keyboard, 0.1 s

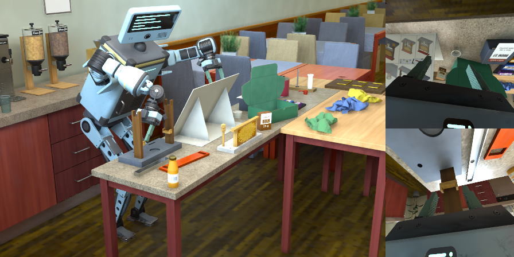R -236 676 1993, -34 80 -50, 83 0 -56, 60. L 130 589 2741, 28 89 -36, 78 1 63, 86. Base. Camera 791, 0 31 95, 100 1 0

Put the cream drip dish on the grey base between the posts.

R> a8 r5 w9 i1 l1 L> d17 f22 s9 k1 l1
